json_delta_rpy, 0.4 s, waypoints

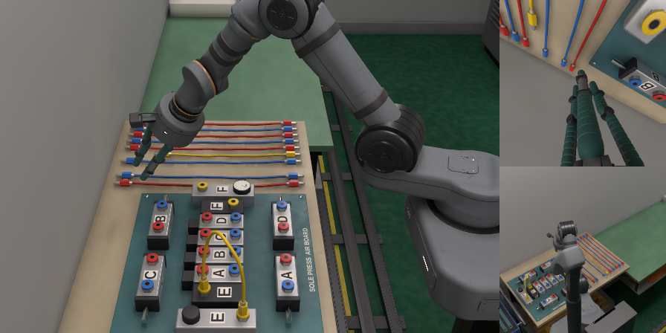R 687 -247 84, 49 -19 -85, -79 31 -53, 28. Base. Camera 460 806 853, 0 -81 -59, -100 0 1

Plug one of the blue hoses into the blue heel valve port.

{"arm": {"position": {"x": 31.4, "y": -71.2, "z": -24.2}, "rotation": {"roll": -6.7, "pitch": -15.8, "yaw": 17.2}}, "base": {"forward": 0.0, "left": -0.1, "turn_left": 0.0}}
